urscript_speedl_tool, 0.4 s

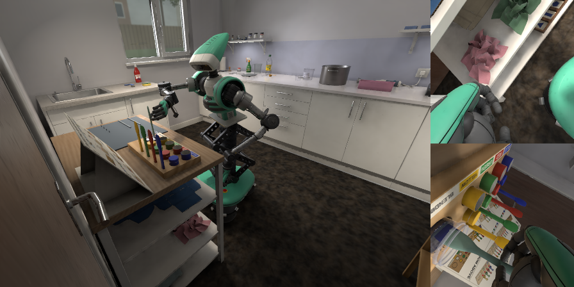R -362 344 970, -82 23 -53, 55 1 -84, 1, tips 18 34 106, 18 56 108, 7 44 63, -10 43 56, -22 42 51. L 51 832 1020, 39 90 19, 81 -43 40, 12, tips 17 -28 107, 18 -67 108, 6 -43 74, -10 -40 66, -22 -39 59. Base. Camera 1347, -1 46 89, 100 3 0

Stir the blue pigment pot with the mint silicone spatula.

speedl(in_tool([-0.012, 0.019, 0.046, 0.00, 0.00, 0.00]), a=5) # right
rq_move(255) # right
set_thumb([0.000, 0.000, 0.000]) # right
set_index([0.000, 0.000, 0.000]) # right
set_middle([0.000, 0.000, 0.003]) # right
set_ring([0.000, 0.000, 0.000]) # right
set_little([0.000, 0.000, 0.000]) # right
speedl(in_tool([0.000, 0.000, 0.000, 0.00, 0.00, 0.00]), a=5) # left
rq_move(223) # left
set_thumb([0.000, 0.000, 0.000]) # left
set_index([0.000, 0.000, 0.000]) # left
set_middle([0.000, 0.000, 0.000]) # left
set_ring([0.000, 0.000, 0.000]) # left
set_little([0.000, 0.000, 0.000]) # left
set_base([0.000, 0.000, 0.000])
